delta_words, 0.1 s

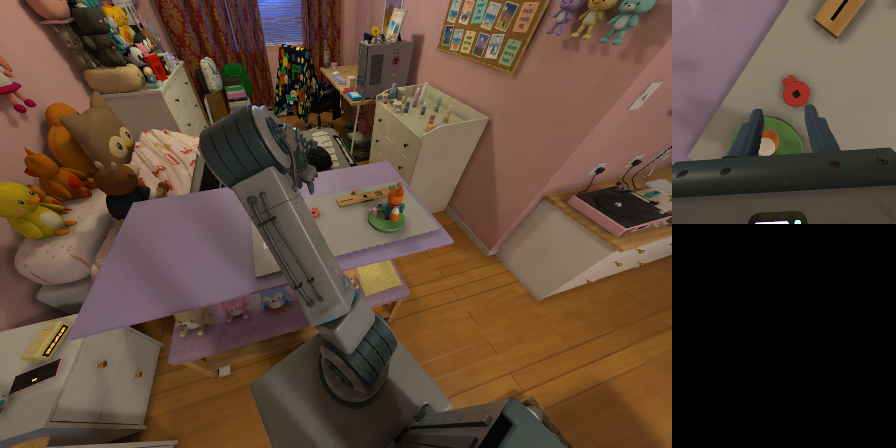R -113 525 671, 9 96 27, 86 6 -51, 43. Camera 681, 0 73 68, 100 0 0

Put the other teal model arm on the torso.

R right 44 up 3 away 20 tipaway 3 ccw 18 tipright 2 close 3
